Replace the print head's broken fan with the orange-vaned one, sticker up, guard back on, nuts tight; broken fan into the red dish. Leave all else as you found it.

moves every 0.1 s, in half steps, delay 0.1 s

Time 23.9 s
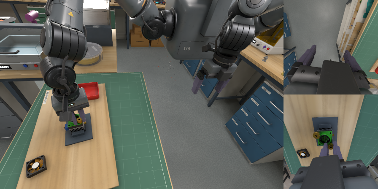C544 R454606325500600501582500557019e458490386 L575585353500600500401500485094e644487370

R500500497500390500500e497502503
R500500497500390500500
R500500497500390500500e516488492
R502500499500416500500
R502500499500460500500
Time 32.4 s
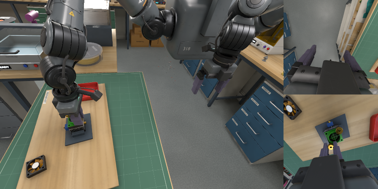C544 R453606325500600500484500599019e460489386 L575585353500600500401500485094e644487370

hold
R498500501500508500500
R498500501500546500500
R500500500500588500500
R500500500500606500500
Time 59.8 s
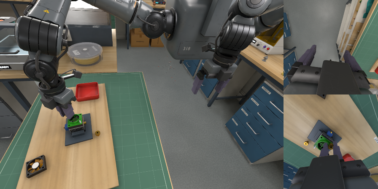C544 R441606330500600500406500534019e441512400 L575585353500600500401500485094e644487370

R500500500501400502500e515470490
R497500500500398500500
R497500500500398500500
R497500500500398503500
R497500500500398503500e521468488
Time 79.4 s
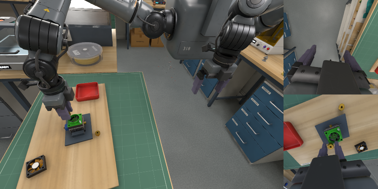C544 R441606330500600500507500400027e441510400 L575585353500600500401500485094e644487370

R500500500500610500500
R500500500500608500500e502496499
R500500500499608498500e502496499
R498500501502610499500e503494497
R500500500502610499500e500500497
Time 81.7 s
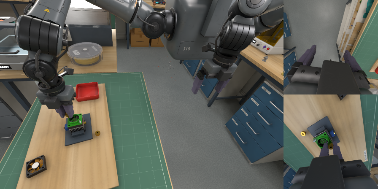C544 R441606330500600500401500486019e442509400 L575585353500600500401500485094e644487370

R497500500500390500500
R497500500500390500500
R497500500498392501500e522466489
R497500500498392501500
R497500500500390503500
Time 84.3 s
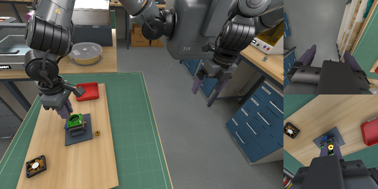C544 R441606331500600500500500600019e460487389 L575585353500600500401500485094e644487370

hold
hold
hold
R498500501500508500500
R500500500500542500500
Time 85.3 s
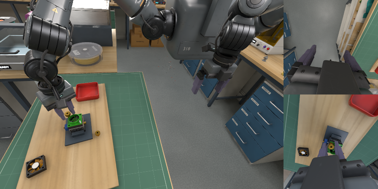C544 R441606330500600500572500569027e455492392 L575585353500600500401500485094e644487370

R500500500500600500500
R500500500500600500500
R500500500500600500500
R500500500500600500500
R500500500501600502500
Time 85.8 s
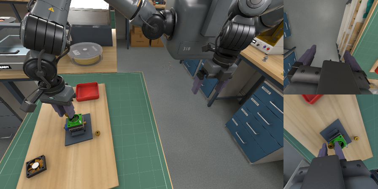C544 R441605330500600500598499481027e448499397 L575585353500600500401500485094e644487370

R500500500501600502500
R500500500500600500500
R498500501500600500500
R500500500500600500500e488522505
R500500500500600500500
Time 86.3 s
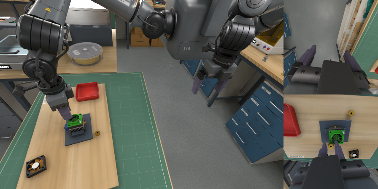C544 R441605330500600500540500408027e443507399 L575585353500600500401500485094e644487370

R500500500500600500500
R502502499500600500500e491518502
R500502500500600500500e500500500
R500500500500600500500
R500498500500600500500e502496499
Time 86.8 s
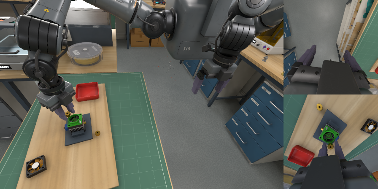C544 R441605330500600500448500414027e441511400 L575585353500600500401500485094e644487370

R500500500500600500500e502496499
R498500501500600500500e502496499
R501502502499594498500e502498499
R500500500500558500500
R500500500500520500500
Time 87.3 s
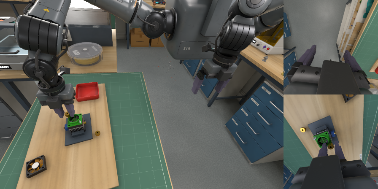C544 R441606330500600500401500487027e441511400 L575585353500600500401500485094e644487370

hold
R500500500
R502500499500498500473
hold
R500500500
hold
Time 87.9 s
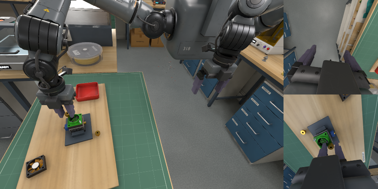C544 R441605330500600500400500490027e441511400 L575585353500600500401500485094e644487370

hold
hold
R498500501500494500500
R498498501500458500500
R498498501500420500500
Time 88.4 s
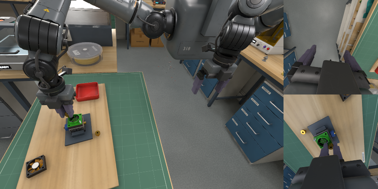C544 R441605330500600500401500488018e441511400 L575585353500600500401500485094e644487370

R498498501500402500500
R498496501500400500500e520466489
R497496500501398502500
R497496500501398502500
R497496500500398500500
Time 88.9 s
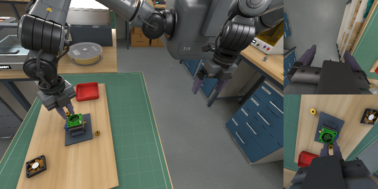C544 R441605330500600500445500417018e445504398 L575585353500600500401500485094e644487370

R497496500500400500500
R497496500500400503500
R497496500500398503500
R497496497498398501500e527468486
R497496497500400500500
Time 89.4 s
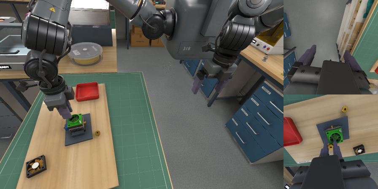C544 R441605331500600500537500407018e450497396 L575585353500600500401500485094e644487370

R497496497498400501500
R497496497498398501500
R497496497498398501500
R497496497498400501500e515486493
R499496496498400501500e507492496
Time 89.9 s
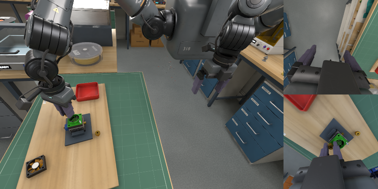C544 R441605331500600500597500477018e456490391 L575585353500600500401500485094e644487370

R499496496500400500500e502498499
R500496497500398500500e498500504
R500496497498398501500e501498502
R500496497499400498500e498500504
R500496497499400498500e500498503
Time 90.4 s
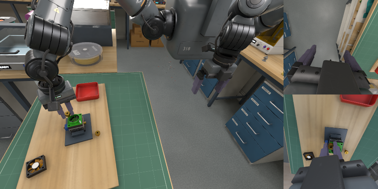C544 R441605331500600500574500567018e457489391 L575585353500600500401500485094e644487370

R500496497500400500500e500498503
R500496497500406500500
R502498499500442500500
hold
hold
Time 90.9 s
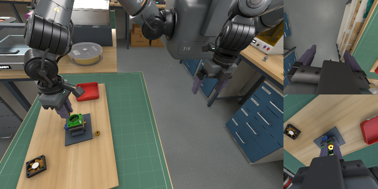C544 R441605330500600500502500600018e459488390 L575585353500600500401500485094e644487370

R500500500499500498500
hold
hold
R500486500
R498474501500502500500
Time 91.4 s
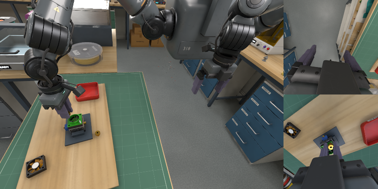C544 R441605330500600500501500600018e458488390 L575585353500600500401500485094e644487370

R494474515500516500500
R486480533500532500500
R476492553500546500500e472512560
R473506561500558500500e464524566
R479540553502566499500e465534542
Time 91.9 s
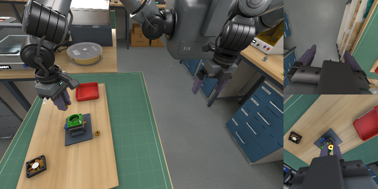C544 R437599337500600499523501597018e457487400 L575585353500600500401500485094e644487370

R485566536502568499500
R491574520501564502500
R496566508500556503500
R498552501500540500500
R498538501500526500500
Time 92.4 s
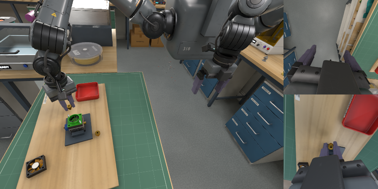C544 R434615346500600500574500567018e447498405 L575585353500600500401500485094e644487370

R498528501500514500500
R500522500
hold
hold
R502502499
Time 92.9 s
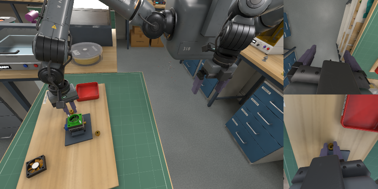C544 R434622346500600500582500557018e444504403 L575585353500600500401500485094e644487370

hold
R502502499500500500535
hold
hold
hold
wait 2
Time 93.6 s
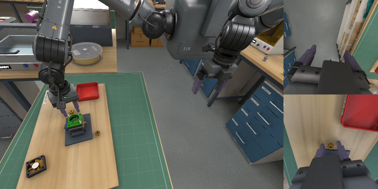C544 R434622346500600500582500557048e444504403 L575585353500600500401500485094e644487370

R500496500
R500482500
R500462500500502500500
R500438497500510500500
R505422493500516500500
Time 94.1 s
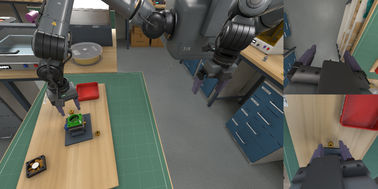C544 R434618346500600500582500557053e445501404 L575585353500600500401500485094e644487370

R513422481500516500500
R524434467500516500500
R536462449500518500500
R544488437500516500500
R543502442502514499500
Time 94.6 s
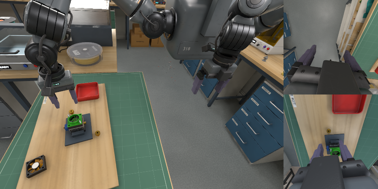C544 R439600339500600500590500543053e450494405 L575585353500600500401500485094e644487370

R534504454500512500500
R521506469500508500500
R512508483
R505506493
R502502499
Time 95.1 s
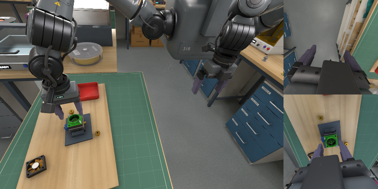C544 R447602328500600501594500535053e449498395 L575585353500600500401500485094e644487370

hold
hold
hold
R500516500
R501532502500502500500
R501534502
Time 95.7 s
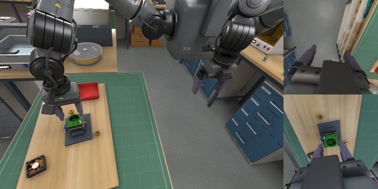C544 R447603327500600500594500535053e449499395 L575585353500600500401500485094e644487370

R500524500
R500512500
hold
hold
hold
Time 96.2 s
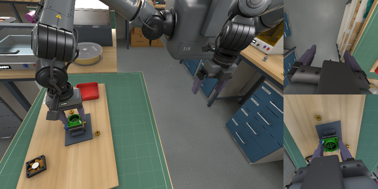C544 R447609328500600500594500534053e447502393 L575585353500600500401500485094e644487370

R500500500500500500460
R500500500500500500460
R500500500500500500460
hold
hold
R500500500500500500460
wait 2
R500492500
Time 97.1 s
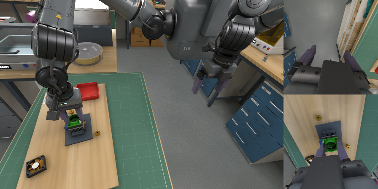C544 R447609328500600500594500534040e447502393 L575585353500600500401500485094e644487370

R500480500
R496470498
R492468496
R473476489
R447486476
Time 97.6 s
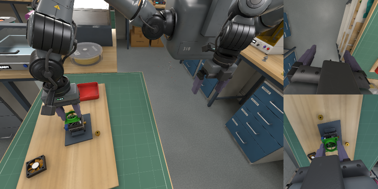C544 R446602327500600500594500534040e449499395 L575585353500600500401500485094e644487370

R430496469
R425502469
R433522472
R452552480
R471572487
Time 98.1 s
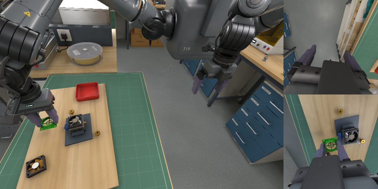C544 R428605319500600501594499534040e450502386 L575585353500600500401500485094e644487370

R486572493
R495560497
R497548500
R500536500
R500526500
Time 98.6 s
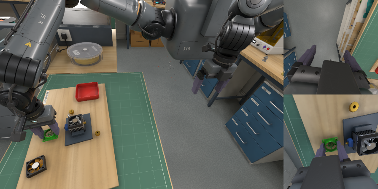C544 R425621318500600501594500534040e447512380 L575585353500600500401500485094e644487370

R500516500
hold
hold
R502502499500500500524
hold
hold
